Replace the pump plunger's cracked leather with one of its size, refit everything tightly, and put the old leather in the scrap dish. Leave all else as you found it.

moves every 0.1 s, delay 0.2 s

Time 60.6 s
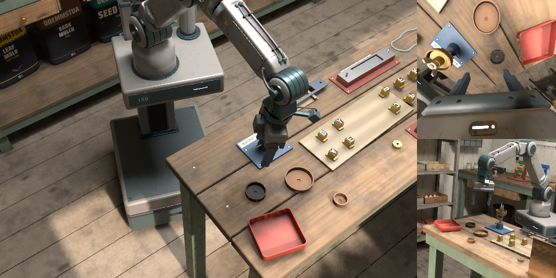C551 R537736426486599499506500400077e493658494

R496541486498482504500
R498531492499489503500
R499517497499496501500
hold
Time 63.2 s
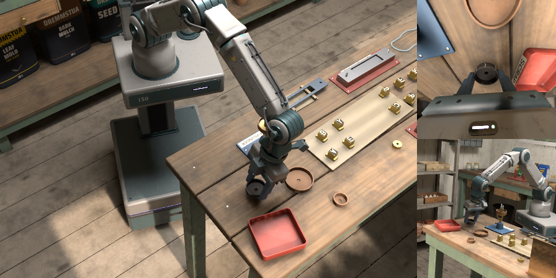C551 R535761414479597488548500412054e498668486

R516489449500454500500
R518499446500454501500
R518503449500456500500
R514507459500467500500
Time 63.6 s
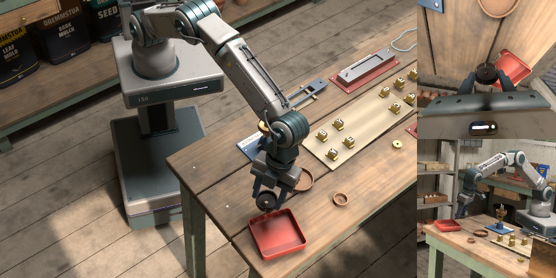C551 R540753400487597480585500447054e495672480

R509510471500480500500
R505508485
R502503494499497500500
hold
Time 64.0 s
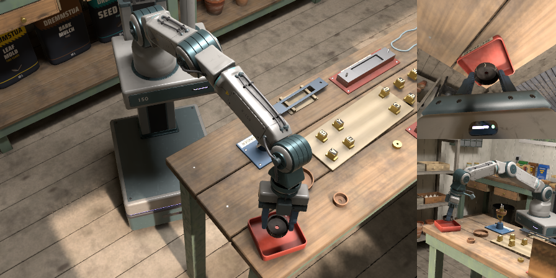C551 R545756382498597476600500493054e496689469

hold
hold
R500508501
R501517502
R501522502
